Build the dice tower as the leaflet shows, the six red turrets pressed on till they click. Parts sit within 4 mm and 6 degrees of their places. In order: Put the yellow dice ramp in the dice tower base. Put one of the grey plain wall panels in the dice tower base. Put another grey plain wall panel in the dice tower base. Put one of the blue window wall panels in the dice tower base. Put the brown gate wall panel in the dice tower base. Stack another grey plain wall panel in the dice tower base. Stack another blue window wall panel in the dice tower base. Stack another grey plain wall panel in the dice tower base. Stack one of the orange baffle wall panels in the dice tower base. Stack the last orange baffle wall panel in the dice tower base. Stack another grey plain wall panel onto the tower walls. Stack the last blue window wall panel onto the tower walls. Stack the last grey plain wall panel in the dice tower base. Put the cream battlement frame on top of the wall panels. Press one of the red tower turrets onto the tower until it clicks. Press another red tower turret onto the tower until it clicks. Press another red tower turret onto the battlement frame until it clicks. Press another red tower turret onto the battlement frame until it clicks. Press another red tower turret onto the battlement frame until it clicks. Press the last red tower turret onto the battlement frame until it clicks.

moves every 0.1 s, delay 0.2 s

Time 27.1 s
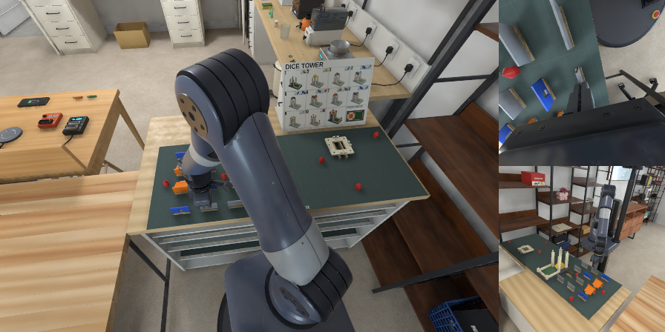C553 R463671335500600501513501401003e492539306

R508471506
R517463512
R525458519
R530460524
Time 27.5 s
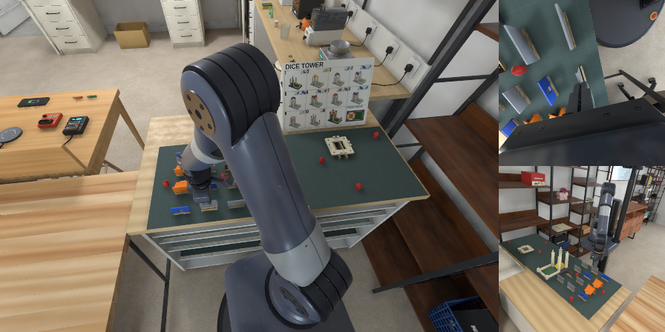C553 R464664336500600501513501401003e496535303

R533463527
R535465529
R535468529
R537470530500501500500
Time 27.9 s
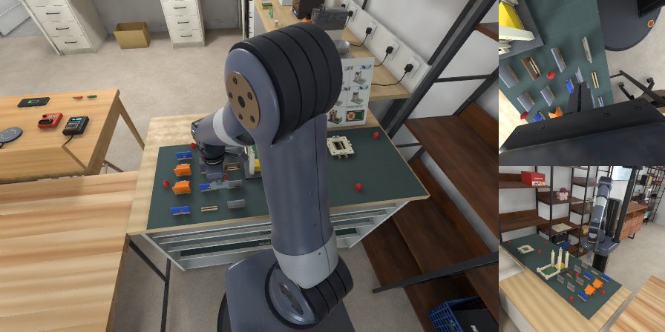C553 R476646346500600501513501401003e510528298

R538473530
R540474532
R540479532
R539484531
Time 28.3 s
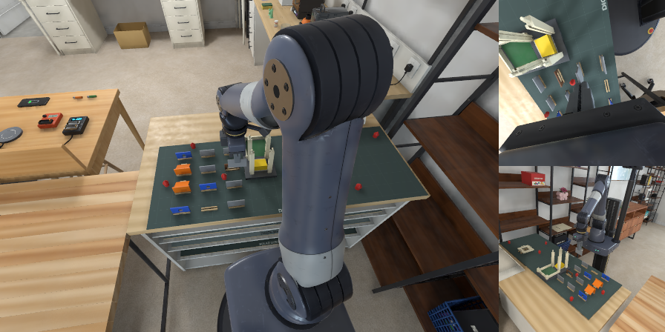C553 R492633359499600500512500401003e518526296

R532495525
R523504518
R512508510
R505506504
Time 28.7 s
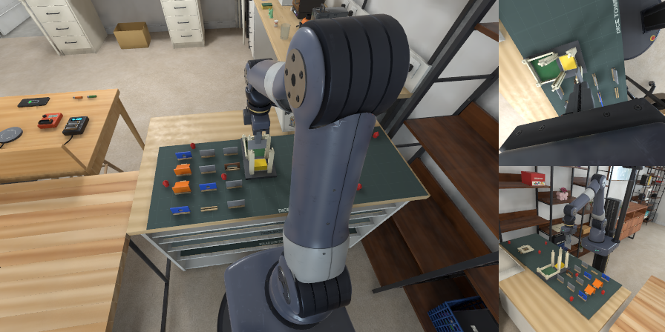C553 R508627372500600500512500401003e523527301

R501503500
hold
hold
hold
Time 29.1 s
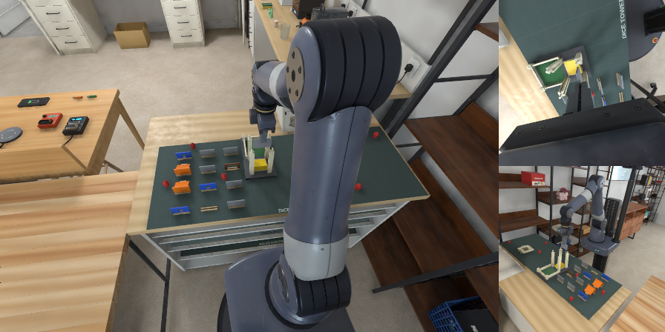C553 R511630375500600501512501401003e524528304

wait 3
R501504498501500500500
R502509498
R502513499
R501516499500501500500
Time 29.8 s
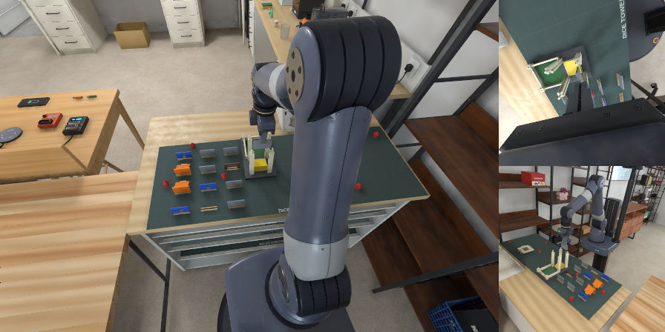C553 R511631374500600501512501401003e524528304

R501513499
R500508500
hold
hold
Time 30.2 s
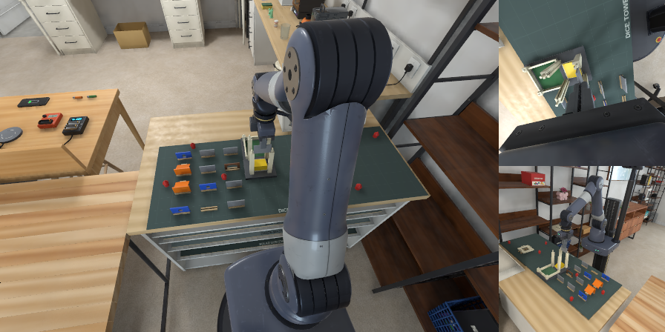C553 R511637374500600501511501401003e523529306

R501499499
hold
R501501499500500500507
R501506499
R500513499
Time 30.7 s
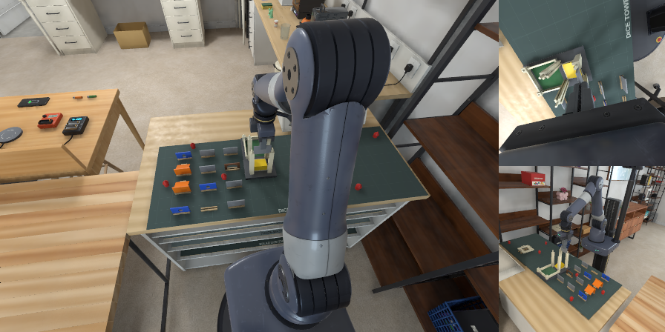C553 R511637374500600501512501401003e523530307

R500520499497500500500
R501525499494500500500
R501526499490500499500
R501525499487500498500
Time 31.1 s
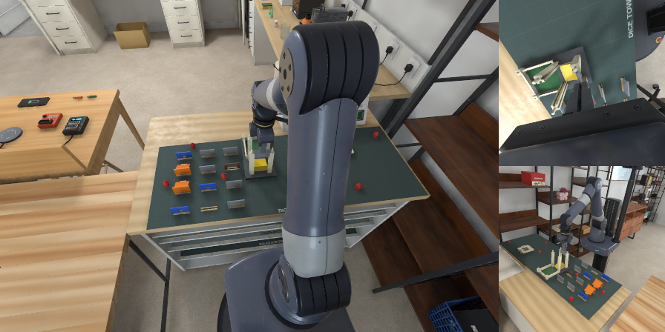C553 R511644374500600499512499401003e523532310

R501524499486500498507
R501525498486500499500
R501525498489500499500
R501525498493500499507
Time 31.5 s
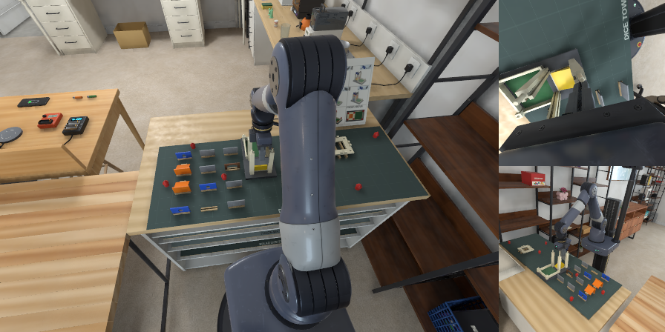C553 R511655374503598480511480403004e521540323

R501522499496500499500
R501517499
R500512499500500500500
R500507498
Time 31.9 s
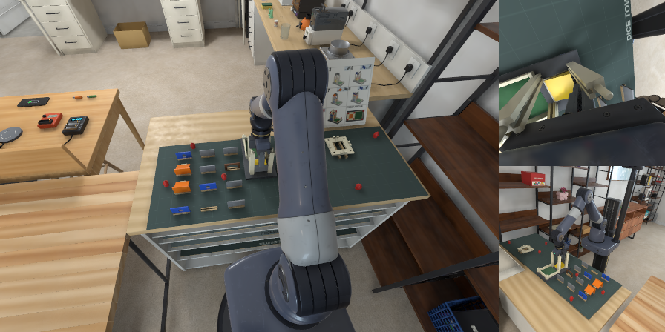C553 R511665374504595470511470405004e519550333

R500507498
hold
hold
R501506499500500500514
hold
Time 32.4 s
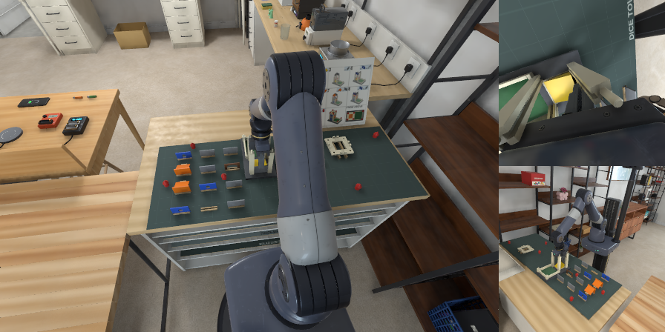C553 R511667375504595471511470405004e519551334

R500504499
hold
hold
hold
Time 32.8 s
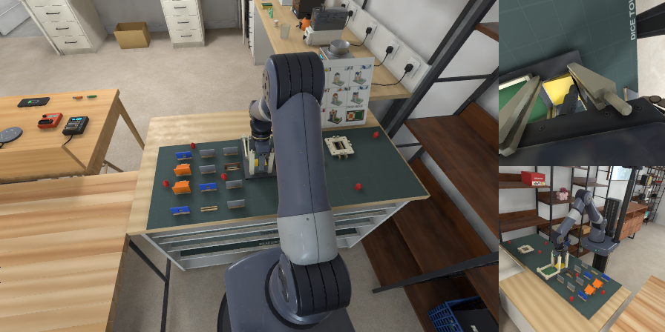C553 R511668374504595470511470405018e519552335

R500493499
R500485499501500501500
R500475499503500501500
R501469500505500500500
R501468500509500501500
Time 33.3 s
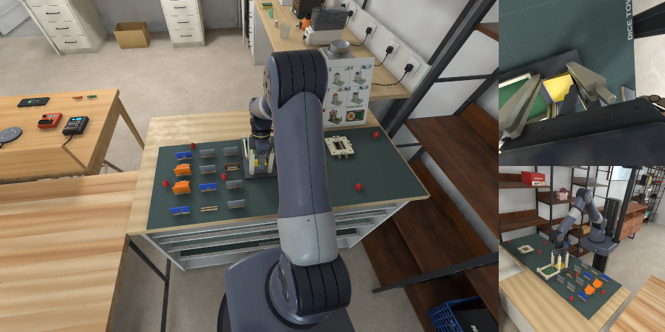C553 R511664374503596471511471405018e519550333

R500470499513500502500
R500470499514500502500
R500470499514500501500
R500472498511500501500
